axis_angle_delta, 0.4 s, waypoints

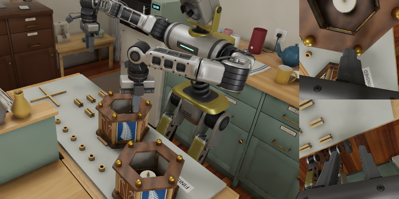R 364 -364 232, 0 0 -100, -18 -98 0, 34. L 460 97 185, 0 0 -100, -86 51 0, 0. Base. Camera 1008 726 735, -60 -61 -52, -75 66 8

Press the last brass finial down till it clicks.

right position: 0.0 0.0 0.0
left position: 5.7 -3.4 0.2; rotation: 0.25 -0.96 -0.14 0.1
base: 0.0 0.0 0.0
